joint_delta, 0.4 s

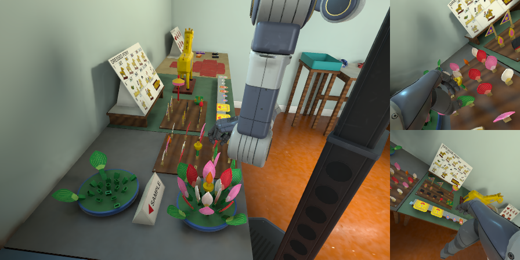R joints 0 105 99 110 -74 -103 -133, 362 -402 400, 0 0 -100, 91 42 0, 96, tips 15 -12 123, 21 106 124, 4 106 125, -13 107 122, -28 104 102. L joints -58 -6 -13 87 -49 -99 110, 287 59 101, 19 14 -97, -76 -61 -23, 20, tips 15 -29 125, 24 -64 126, 6 -64 125, -10 -40 66, -22 -39 59. Torso joints 707. Base. Camera -132 666 604, 57 -63 -53, -72 -69 5

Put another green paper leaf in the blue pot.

R501500500500500500500500t500500500 L517503513423519582532499t500500500i500500500m500500500r500500500l500500500 B500500500
